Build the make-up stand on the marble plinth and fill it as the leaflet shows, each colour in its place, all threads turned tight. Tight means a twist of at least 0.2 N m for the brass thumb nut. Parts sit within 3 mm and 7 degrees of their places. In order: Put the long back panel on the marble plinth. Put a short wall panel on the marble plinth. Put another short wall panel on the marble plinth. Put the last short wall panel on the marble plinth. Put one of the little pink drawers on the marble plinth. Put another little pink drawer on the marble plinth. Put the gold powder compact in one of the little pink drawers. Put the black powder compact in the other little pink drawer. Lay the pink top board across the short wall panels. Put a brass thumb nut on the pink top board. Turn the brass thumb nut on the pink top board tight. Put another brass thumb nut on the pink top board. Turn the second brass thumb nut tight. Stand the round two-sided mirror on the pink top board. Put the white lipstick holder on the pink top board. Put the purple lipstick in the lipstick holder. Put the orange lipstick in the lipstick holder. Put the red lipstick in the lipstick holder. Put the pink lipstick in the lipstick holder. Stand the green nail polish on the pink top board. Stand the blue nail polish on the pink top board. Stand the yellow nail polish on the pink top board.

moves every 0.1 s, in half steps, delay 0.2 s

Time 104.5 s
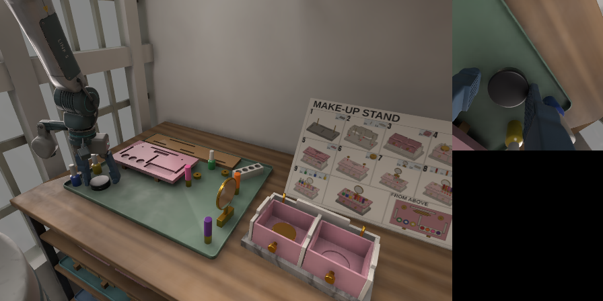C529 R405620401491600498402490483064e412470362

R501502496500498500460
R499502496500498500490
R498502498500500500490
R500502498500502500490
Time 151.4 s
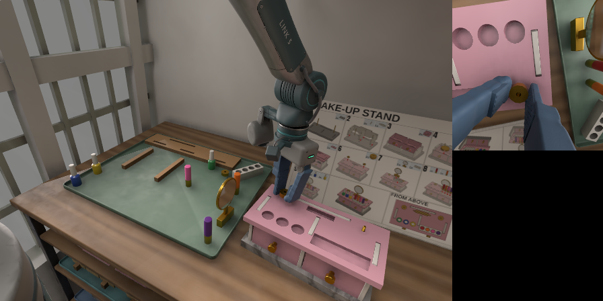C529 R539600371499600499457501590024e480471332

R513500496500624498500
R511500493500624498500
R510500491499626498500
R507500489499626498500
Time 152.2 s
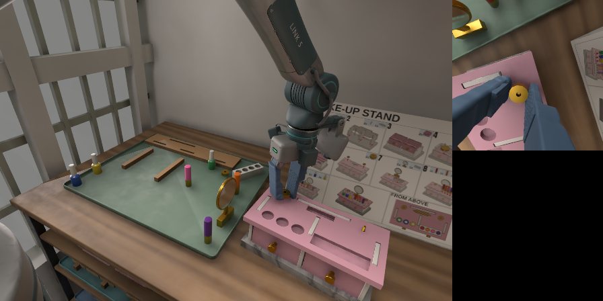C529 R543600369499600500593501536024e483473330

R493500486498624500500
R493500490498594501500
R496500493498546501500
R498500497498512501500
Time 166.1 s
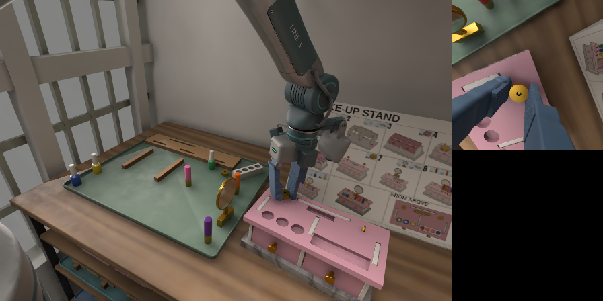C529 R543600369500600500595500530024e483473330

hold
hold
R498500499500502500510
R498500499500502500508
hold
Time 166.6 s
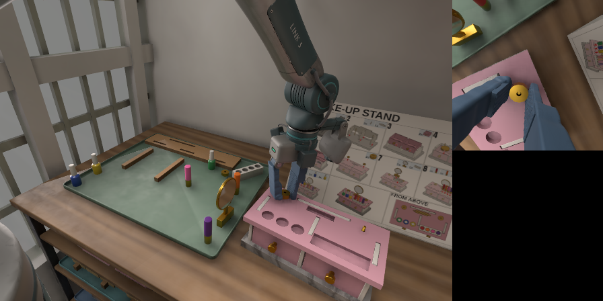C529 R543600369500600500597500526024e483473330

hold
hold
R498492499
R497480503500498500500
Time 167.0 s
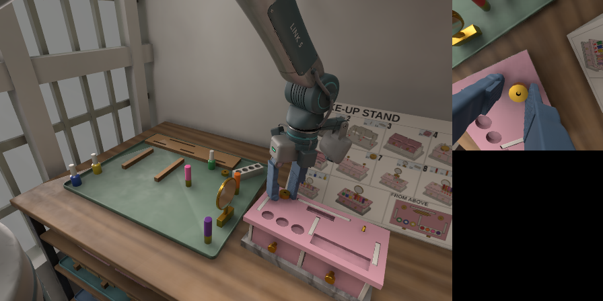C529 R543600369500600500597500525034e483473330

R489460518500488500500
R476450537500474500500
R453456567500454500500
R435472591500438500500
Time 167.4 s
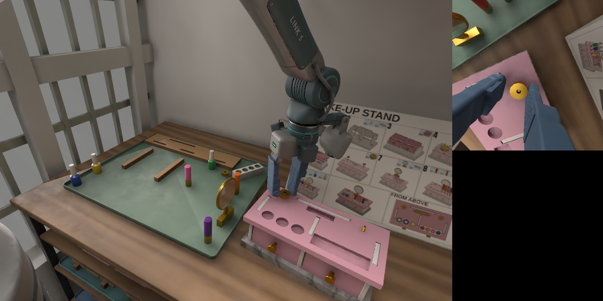C529 R543596370499600500596501528032e481471330

R423494608500426500500
R420510613500422500500
R420524613500420500500
R421532612501422501500
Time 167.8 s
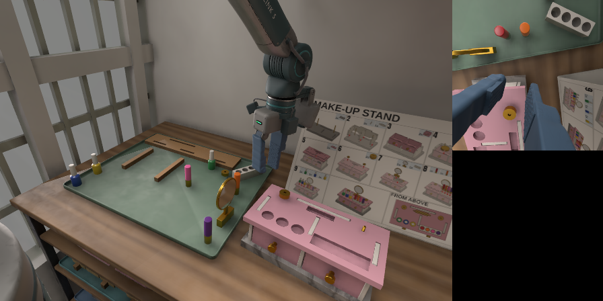C529 R532590387500600500577500563032e473469338

R423546608503424501500
R428560602503430501500
R439578584502440499500
R454588564502454500500
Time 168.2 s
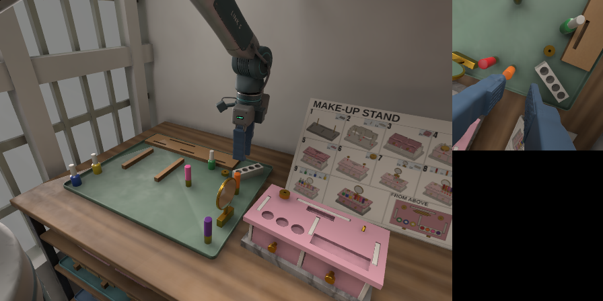C529 R518595407500600499538501592032e466476351

R472578539502472500500
R486558520502486500500
R496530506
hold
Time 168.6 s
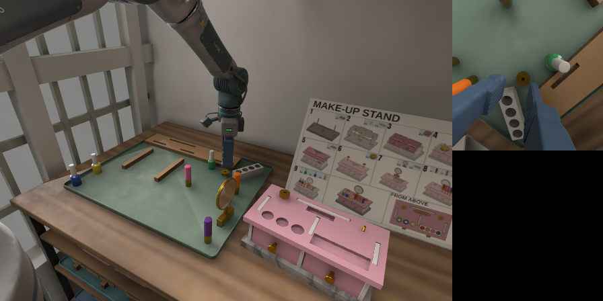C529 R506612424500600499498501600032e463490362

R500500498
hold
hold
hold
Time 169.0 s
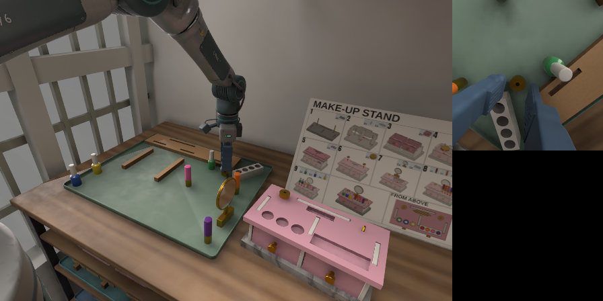C529 R505616425500600499496501600032e463493363

hold
R500500498
hold
hold
R500502498
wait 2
R498504498
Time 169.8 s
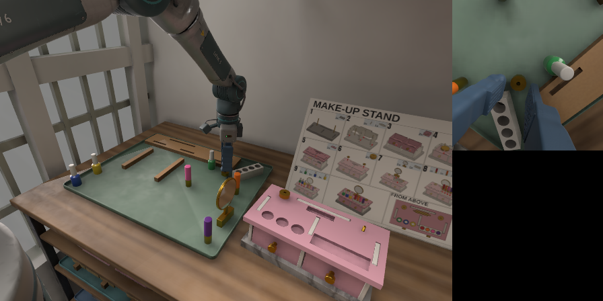C529 R506616425500600500496500600032e463493363

R496510496
R494514496
R494514496
R496512496
R498514498
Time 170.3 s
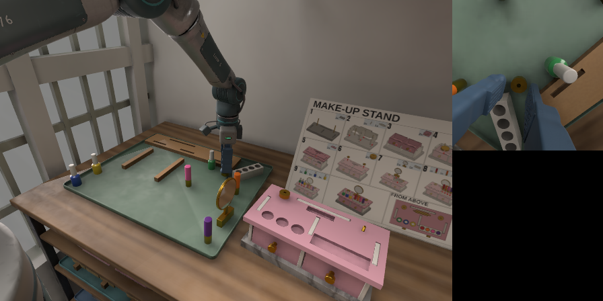C529 R505617425500600500497500600032e463494363

R500518498
R500524498
R500520496
R498514496
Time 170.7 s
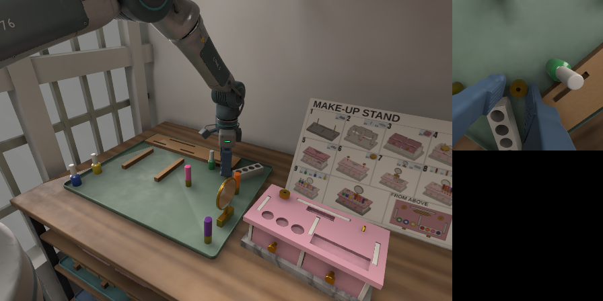C529 R505620424500600499496501600032e464496364

hold
hold
hold
R500500498500500500468
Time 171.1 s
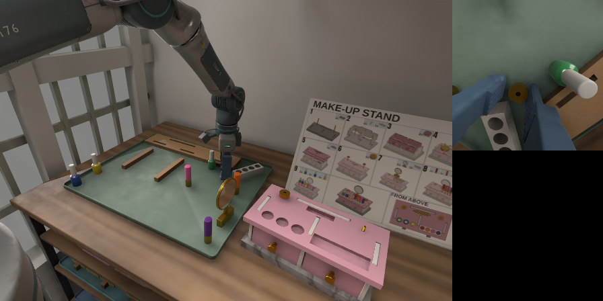C529 R505623424500600499497501600032e464497364

hold
hold
hold
hold
